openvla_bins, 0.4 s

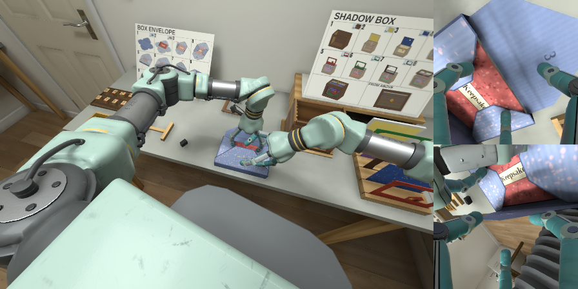R 113 38 565, -65 31 70, 13 95 -29, 74, tips 0 -44 146, 39 23 146, -39 22 147. L 125 -15 695, 0 59 80, 28 -77 57, 99, tips 0 57 147, 50 -29 147, -50 -29 146. Base. Head 29 53. Camera 582, 0 -59 -81

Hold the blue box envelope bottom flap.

128 127 128 128 128 128 132 128 128 128 128 128 128 128 128 128 128 128 128 128 128 128 178 128 128 128 128 128 128 128 128 128 128 128 128 128 128
